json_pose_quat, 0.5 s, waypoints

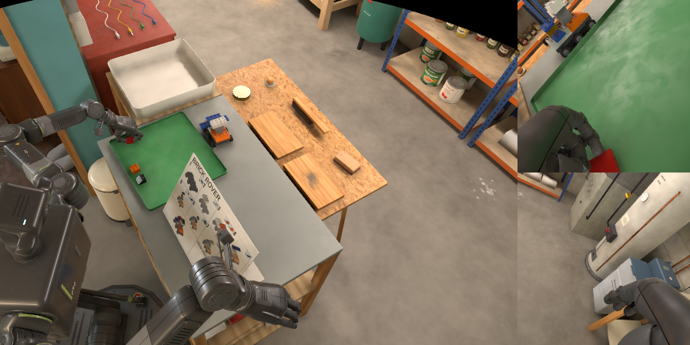R 602 -171 447, 0 0 -100, 100 0 0, 96, tips 15 -12 123, 21 106 124, 4 106 125, -13 107 122, -28 104 102. L 94 661 7, 0 0 -100, -98 -21 0, 16, tips 17 -24 107, 18 -66 108, 7 -43 70, -9 -40 61, -20 -39 56. Base. Camera 531 -422 1298, 6 58 -81, 100 -3 6
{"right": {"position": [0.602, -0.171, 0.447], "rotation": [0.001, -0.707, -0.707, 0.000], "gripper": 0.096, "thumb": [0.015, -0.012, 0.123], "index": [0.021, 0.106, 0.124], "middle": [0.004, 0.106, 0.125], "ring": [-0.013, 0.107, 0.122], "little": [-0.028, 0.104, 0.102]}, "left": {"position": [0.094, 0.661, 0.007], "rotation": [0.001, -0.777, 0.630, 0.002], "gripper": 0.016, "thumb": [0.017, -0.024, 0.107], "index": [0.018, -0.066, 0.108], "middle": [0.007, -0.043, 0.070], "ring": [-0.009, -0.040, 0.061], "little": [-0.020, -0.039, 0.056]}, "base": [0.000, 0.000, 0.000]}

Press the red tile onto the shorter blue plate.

{"left": {"position": [0.199, 0.683, 0.051], "rotation": [0.000, -0.798, 0.603, 0.001], "gripper": 0.001, "thumb": [0.017, -0.033, 0.104], "index": [0.020, -0.056, 0.103], "middle": [0.007, -0.043, 0.065], "ring": [-0.010, -0.040, 0.057], "little": [-0.020, -0.039, 0.053]}}
